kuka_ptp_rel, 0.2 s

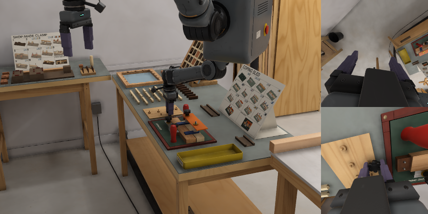R joints 22 2 22 56 25 -76 91, 501 -415 33, 0 -1 -100, -69 72 -1, 34. L joints 0 135 4 111 -74 43 119, 371 466 593, 0 0 -100, 0 -100 0, 94. Torso joints 742. Base. Camera -459 1457 883, 45 -82 -36, -88 -47 -2

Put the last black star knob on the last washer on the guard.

R: PTP_REL {A1 -1.27, A2 0.36, A3 -2.24, A4 5.14, A5 2.20, A6 -4.44, A7 -0.66}
R: GRIP(0.0)
L: PTP_REL {A1 -0.06, A2 0.01, A3 0.06, A4 -0.04, A5 0.03, A6 0.01, A7 0.04}
